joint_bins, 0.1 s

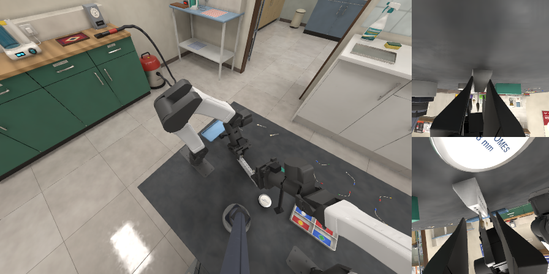R joints 65 -7 141 -5 80 -2, 188 42 49, 17 76 -63, -96 28 9, 46. L joints 16 -17 148 42 43 -89, 219 154 23, -13 -73 -67, 95 -27 12, 23. Camera -110 52 634, 39 41 -82, 72 -69 0

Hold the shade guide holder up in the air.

128 128 128 128 128 128 155 128 128 128 128 128 128 43
